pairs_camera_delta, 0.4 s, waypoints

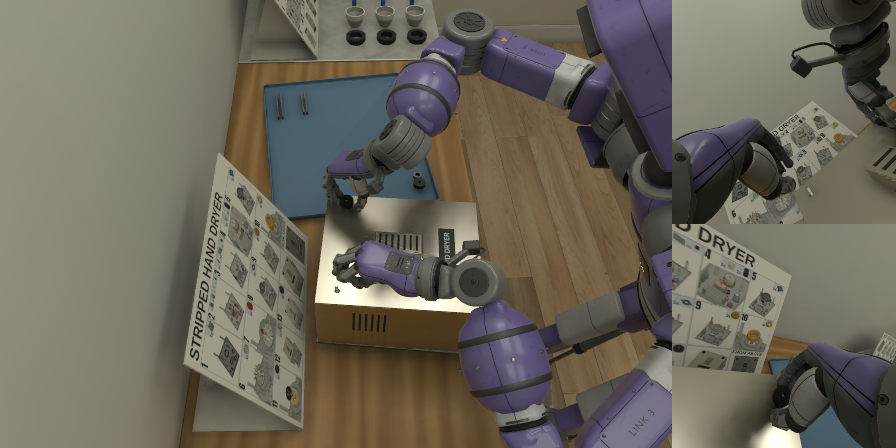R 22 -45 1145, 2 63 77, -81 -44 39, 33, tips 15 23 124, 23 71 125, 6 71 125, -10 40 66. L 25 86 974, -53 37 76, 78 57 27, 12, tips 15 -33 125, 23 -60 126, 6 -60 125, -10 -40 66. Base. Camera 1027, -1 -63 -78

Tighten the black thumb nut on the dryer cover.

R: position x=-1 y=-1 z=-1 rotation rx=-0.2 ry=-0.4 rz=+0.7 grip=-14 thumb thumb_x=+0 thumb_y=+7 thumb_z=+0 index index_x=+0 index_y=-8 index_z=+0 middle middle_x=+0 middle_y=-7 middle_z=+0 ring ring_x=+0 ring_y=+0 ring_z=-1 | L: position x=+1 y=-1 z=-1 rotation rx=-0.1 ry=+0.0 rz=+0.2 grip=+1 thumb thumb_x=+0 thumb_y=+0 thumb_z=+0 index index_x=+0 index_y=+0 index_z=+0 middle middle_x=+0 middle_y=+0 middle_z=+0 ring ring_x=+0 ring_y=+0 ring_z=+0 | base forward=+0 left=+0 turn_left=+0.0
